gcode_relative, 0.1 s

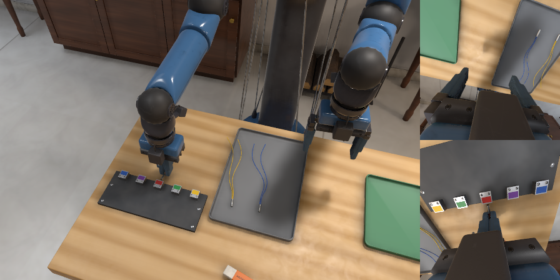R 568 -284 21, 0 0 -100, -9 -100 0, 5. L 510 97 136, 0 0 -100, 0 -100 0, 94. Camera 1044 -62 743, -63 -14 -76, -21 98 0

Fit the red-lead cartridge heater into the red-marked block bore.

T1 G91 G1 X0.9 Y-0.4 Z-0.2 A0.0 B0.0 C0.0 S0.0
